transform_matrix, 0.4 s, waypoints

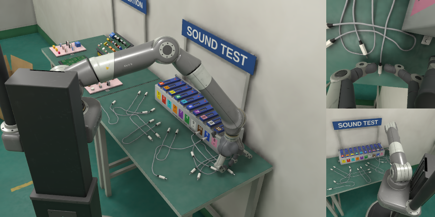R 181 -645 820, 3 -3 -100, 71 -70 4, 16, tips 0 -21 158, 30 124 157, 0 19 160, -30 123 159. Base. Camera -973 -443 1912, 82 7 -57, 9 -100 1
matrix: 0.704 0.710 0.025 0.181 0.710 -0.703 -0.028 -0.645 -0.002 0.037 -0.999 0.820; gripper: 0.016; thumb: 0.000 -0.021 0.158; index: 0.030 0.124 0.157; middle: 0.000 0.019 0.160; ring: -0.030 0.123 0.159
base: 0.000 0.000 0.000

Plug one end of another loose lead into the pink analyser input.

matrix: 0.704 0.710 0.026 0.181 0.710 -0.703 -0.031 -0.645 -0.004 0.040 -0.999 0.806; ring: -0.030 0.125 0.157
